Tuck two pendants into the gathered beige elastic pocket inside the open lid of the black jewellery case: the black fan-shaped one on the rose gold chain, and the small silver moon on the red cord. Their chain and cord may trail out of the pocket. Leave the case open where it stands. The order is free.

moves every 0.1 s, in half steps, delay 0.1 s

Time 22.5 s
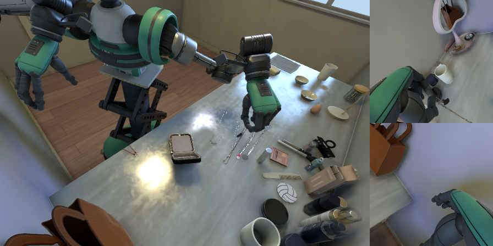C549 R419585340500600500465500406096t515488623i521606624m504606625r487607622l472604602e348553392 L553589324504599486476514596000t518461606i519450607m506456567r490459560l478460555e553600417

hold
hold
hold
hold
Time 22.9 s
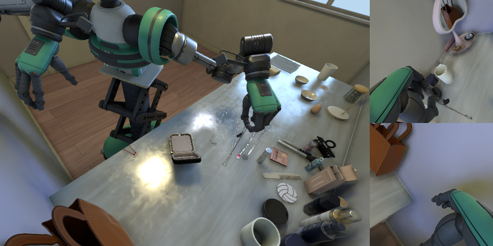C549 R419585340500600500465500406096t515488623i521606624m504606625r487607622l472604602e348553392 L553589324504599486476514596000t518461606i519450607m506456567r490459560l478460555e553600417

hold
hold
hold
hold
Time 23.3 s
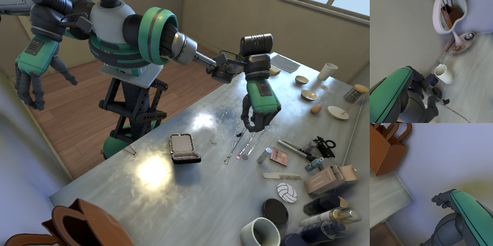C549 R419585340500600500465500406096t515488623i521606624m504606625r487607622l472604602e348553392 L553589324504599486476514596000t518461606i519450607m506456567r490459560l478460555e553600417

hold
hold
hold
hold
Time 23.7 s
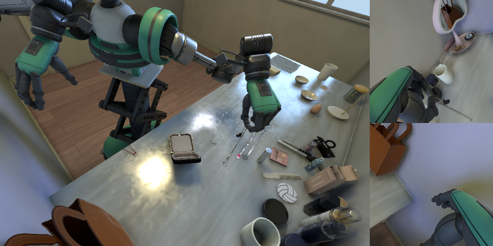C549 R419585340500600500465500406096t515488623i521606624m504606625r487607622l472604602e348553392 L553589324504599486476514596000t518461606i519450607m506456567r490459560l478460555e553600417

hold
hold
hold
L493500495499506497500e502492505
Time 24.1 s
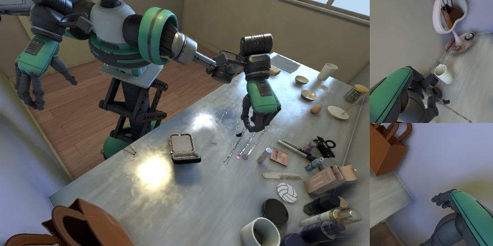C549 R419585340500600500465500406096t515488623i521606624m504606625r487607622l472604602e348553392 L553589324504599486476514596000t518461606i519450607m506456567r490459560l478460555e553600417

L487502490499514497500e502494505
L478504485499522497500e501498496
L473508481498526495500
L469508475496530494500
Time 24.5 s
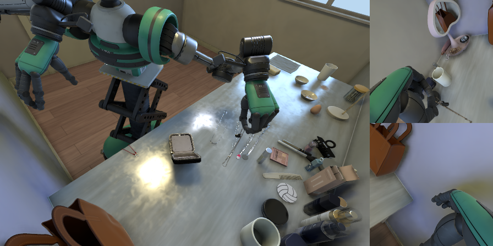C549 R419585340500600500465500406096t515488623i521606624m504606625r487607622l472604602e348553392 L551590322504599486485515598000t518461606i519450607m506456567r490459560l478460555e553599417

L466508473498534495500
L465508475498536495500
L467508476496534494500
L467508474496534494500
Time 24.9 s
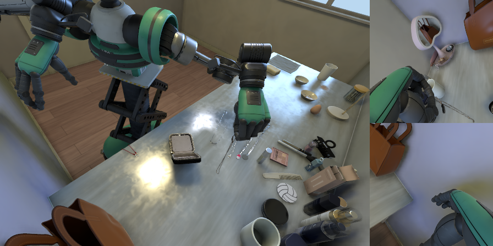C549 R419584340500600500465500406096t515488623i521606624m504606625r487607622l472604602e348553392 L544592316505598483509517598000t518461606i519450607m506456567r490459560l478460555e554599415

L466508473497534492500
L466508473497534492500
L465508475498534495500
L467506474498534495500
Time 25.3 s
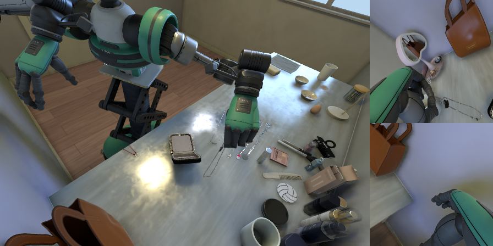C549 R419585340500600500465500406096t515488623i521606624m504606625r487607622l472604602e348553392 L537594311506598479534518592000t518461606i519450607m506456567r490459560l478460555e554598411

L467508476496534494500e505482483
L468512483496534494500
L471516492497534492500
L475518503495534491500
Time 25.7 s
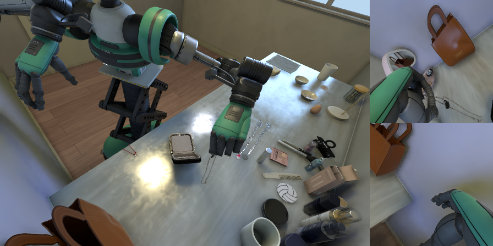C549 R419584340500600500465500406096t515488623i521606624m504606625r487607622l472604602e348553392 L530596306504597476556517581000t518461606i519450607m506456567r490459560l478460555e555594407

L476522512494534489500
L478524517494532489500
L477524519494532489500
L478524517494534489500
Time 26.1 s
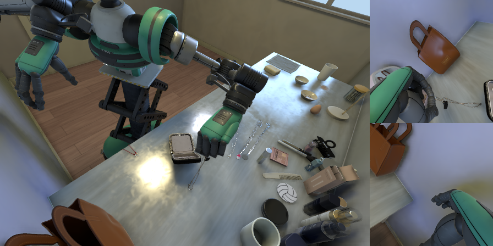C549 R419585340500600501465500406096t515488623i521606624m504606625r487607622l472604602e348553392 L524600307506596471576515564000t518461606i519450607m506456567r490459560l478460555e555596407

L477526519494532489500
L481528527491528490500
L485530537487524488500
L489534547485520490500e484536556
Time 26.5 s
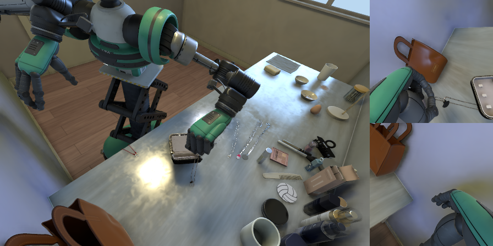C549 R419585340500600501465500406096t515488623i521606624m504606625r487607622l472604602e348553392 L520606311506593464589511544000t518461606i519450607m506456567r490459560l478460555e553599410

L491536555484518491500e479536567
L490536556490512494500
L491534555495506496500
L491534550
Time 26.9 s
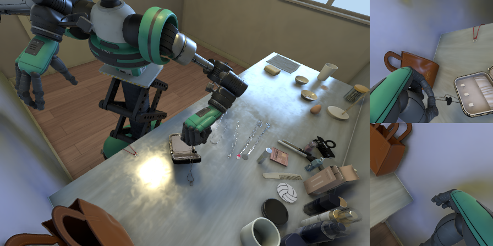C549 R419584340500600501465500406096t515488623i521606624m504606625r487607622l472604602e348553392 L518613322507588454594509532000t518461606i519450607m506456567r490459560l478460555e549607423

L491536548
L492538540
L495538528
L500532504
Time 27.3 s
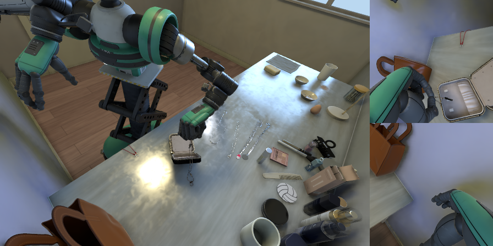C549 R419585340500600501465501406096t515488623i521606624m504606625r487607622l472604602e348553392 L516621332508588453595508531000t518461606i519450607m506456567r490459560l478460555e543612434

L503520482
L505510467
L505506465
L506502468
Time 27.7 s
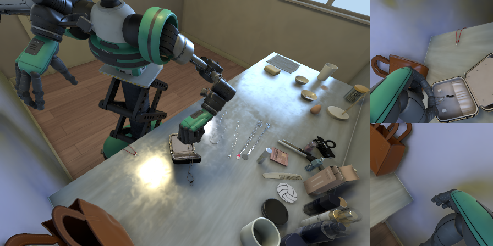C549 R419584340500600500465500406096t515488623i521606624m504606625r487607622l472604602e348553392 L517626330507588454595508531000t518461606i519450607m506456567r490459560l478460555e543612434

L505500472
L502500484
L500500494
hold
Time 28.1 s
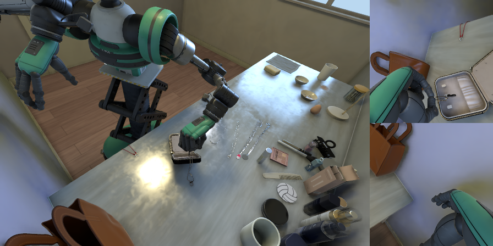C549 R419585340500600500465500406096t515488623i521606624m504606625r487607622l472604602e348553392 L518626324507588454595508531000t518461606i519450607m506456567r490459560l478460555e545611429

hold
hold
hold
hold
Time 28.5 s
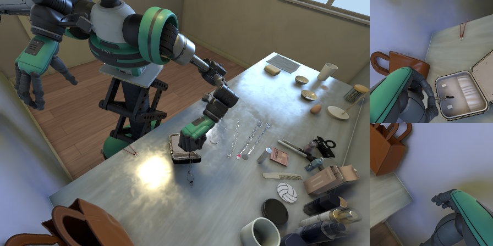C549 R419584340500600500465500406096t515488623i521606624m504606625r487607622l472604602e348553392 L518626324507588454595508531000t518461606i519450607m506456567r490459560l478460555e545612428

hold
hold
hold
hold
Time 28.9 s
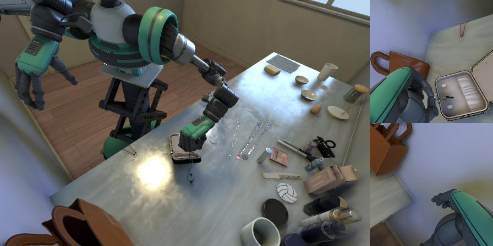C549 R419585340500600500465500406096t515488623i521606624m504606625r487607622l472604602e348553392 L518626324507588454595508531000t518461606i519450607m506456567r490459560l478460555e545612428

hold
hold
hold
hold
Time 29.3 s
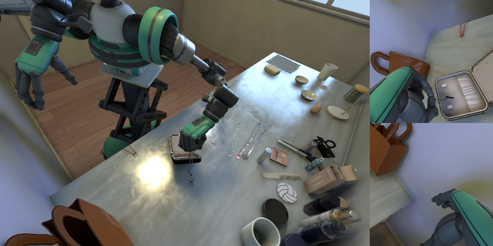C549 R419585340500600500465500406096t515488623i521606624m504606625r487607622l472604602e348553392 L518626324507588454595508531000t518461606i519450607m506456567r490459560l478460555e545612429

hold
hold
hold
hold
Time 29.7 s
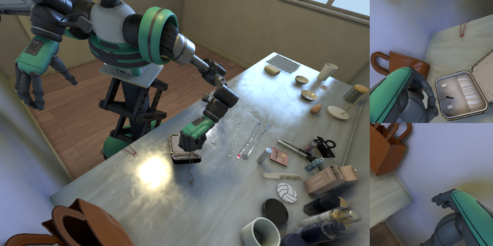C549 R419585340500600500465500406096t515488623i521606624m504606625r487607622l472604602e348553392 L518626324507588454595508531000t518461606i519450607m506456567r490459560l478460555e545612429

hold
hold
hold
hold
